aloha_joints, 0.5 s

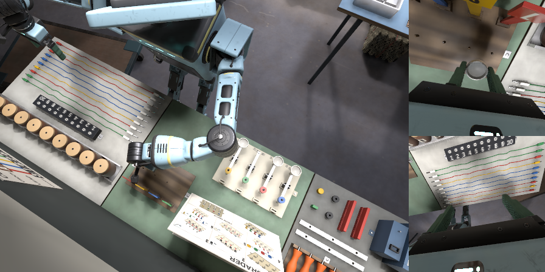R joints 144 67 -84 115 -62 115 -125, 362 -338 381, 0 0 -100, 0 -100 0, 110. L joints 112 28 -102 90 90 -78 62, 528 130 79, 1 -1 -100, -1 -100 1, 47. Torso joints 442. Base. Camera 584 440 1107, -27 -15 -95, -48 88 0
[1.963, 0.492, -1.780, 1.577, 1.565, -1.353, 1.075, 0.42, 2.521, 1.166, -1.466, 2.005, -1.074, 2.014, -2.176, 1.00, 0.442, 0.000, 0.000, 0.000]

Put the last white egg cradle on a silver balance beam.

[2.034, 0.889, -1.808, 1.966, 1.545, -1.381, 1.063, 0.34, 2.518, 1.166, -1.469, 2.006, -1.077, 2.011, -2.177, 1.00, 0.443, 0.000, 0.000, 0.000]
